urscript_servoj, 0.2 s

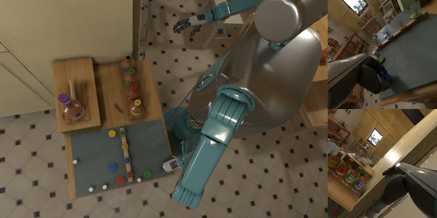R joints -2 71 -36 125 35 -7 16, 354 -201 311, 33 34 -88, 62 63 48, 96, tips 15 -12 123, 21 106 124, 4 106 125. L joints -19 57 -76 100 -29 -76 161, 26 395 48, 0 0 -100, -49 -87 0, 22, tips 15 -28 124, 24 -66 125, 6 -65 125. Torso joints 527. Base. Camera 165 535 1194, 4 -33 -94, -83 -54 15
servoj([-0.0308, 1.2446, -0.6331, 2.1897, 0.6132, -0.1254, 0.2824]) # right
rq_move(0) # right
set_thumb([0.015, -0.012, 0.123]) # right
set_index([0.021, 0.106, 0.124]) # right
set_middle([0.004, 0.106, 0.125]) # right
servoj([-0.3274, 0.9939, -1.3212, 1.7532, -0.4999, -1.3278, 2.8066]) # left
rq_move(196) # left
set_thumb([0.015, -0.028, 0.124]) # left
set_index([0.024, -0.066, 0.125]) # left
set_middle([0.006, -0.065, 0.125]) # left
set_torso([0.527])
set_base([0.000, 0.000, 0.0000])

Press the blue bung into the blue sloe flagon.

servoj([-0.0294, 1.2455, -0.6349, 2.1886, 0.6144, -0.1238, 0.2823]) # right
servoj([-0.3218, 1.0424, -1.3044, 1.9132, -0.4756, -1.4167, 2.7248]) # left
rq_move(236) # left
set_thumb([0.018, -0.055, 0.114]) # left
set_index([0.022, -0.051, 0.120]) # left
set_middle([0.005, -0.052, 0.120]) # left
